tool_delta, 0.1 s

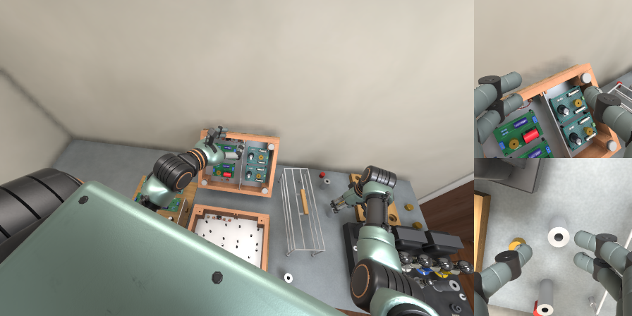R 428 763 278, 0 100 0, -98 0 -19, 40, tips 0 -29 145, 12 28 146, -12 28 146. L -15 488 401, 57 38 73, 76 10 -64, 59, tips 0 39 146, 12 -37 147, -12 -37 147. Base. Camera 1681, 0 83 56, 100 0 0

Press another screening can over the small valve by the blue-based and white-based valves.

R493503512500499500501t500500500i500500500m500500500 L500501500500500500501t500500501i500500500m500500500 B500500500
